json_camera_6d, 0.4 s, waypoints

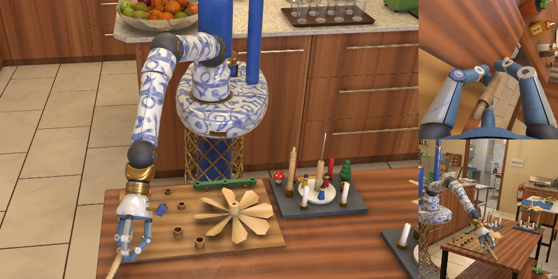R -196 284 1152, -10 97 -20, -91 -17 -37, 10, tips 0 -6 145, 17 9 147, -12 6 148. Base. Camera 901, 0 -84 -53
{"arm": {"position": [-0.196, 0.284, 1.152], "rotation": [0.393, -0.151, -0.907, -0.914, -0.170, -0.368], "gripper": 0.010, "thumb": [0.000, -0.006, 0.145], "index": [0.017, 0.009, 0.147], "middle": [-0.012, 0.006, 0.148]}, "base": [0.000, 0.000, 0.000]}

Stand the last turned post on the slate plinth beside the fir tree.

{"arm": {"position": [-0.167, 0.281, 1.170], "rotation": [0.252, -0.122, -0.960, -0.940, -0.268, -0.212], "gripper": 0.010, "thumb": [0.000, -0.006, 0.145], "index": [0.017, 0.009, 0.147], "middle": [-0.012, 0.007, 0.148]}, "base": [0.000, 0.000, 0.000]}
